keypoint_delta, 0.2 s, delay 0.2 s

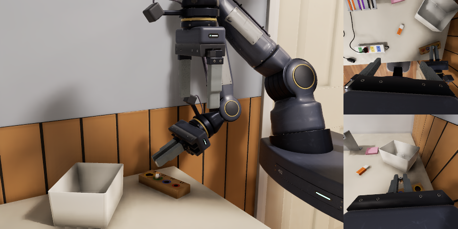R -31 287 753, -78 47 -42, -51 -8 86, 12. L 48 100 586, 0 100 0, -36 0 93, 110. Camera 374, 0 23 97, 100 0 0

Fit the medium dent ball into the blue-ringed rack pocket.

R522513468463491571485487552 L500500499500500501500501501
